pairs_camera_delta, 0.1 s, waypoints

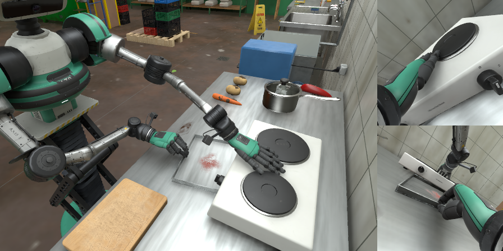R -20 109 911, 61 73 31, 68 -28 -68, 0, tips 12 48 120, 17 59 125, 5 59 126, -10 40 59, -21 40 55. L 205 155 791, 20 86 47, -84 -11 54, 30, tips 56 -104 74, 25 -144 97, 4 -155 100, -18 -145 96, -41 -125 81. Camera 635, -2 -81 -59

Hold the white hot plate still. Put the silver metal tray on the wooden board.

R: position x=-29 y=-8 z=+11 rotation rx=-0.1 ry=-2.9 rz=-2.1 thumb thumb_x=+8 thumb_y=+22 thumb_z=-13 index index_x=+2 index_y=-23 index_z=-10 middle middle_x=+0 middle_y=-21 middle_z=-13 ring ring_x=+0 ring_y=+1 ring_z=-2 little little_x=+0 little_y=+1 little_z=-2 | L: position x=-4 y=+8 z=+10 rotation rx=+2.3 ry=-1.7 rz=+2.2 grip=-15 thumb thumb_x=-1 thumb_y=+2 thumb_z=+3 index index_x=+8 index_y=+4 index_z=+4 middle middle_x=-1 middle_y=+7 middle_z=+8 ring ring_x=+0 ring_y=+1 ring_z=+1 little little_x=-1 little_y=+3 little_z=+3
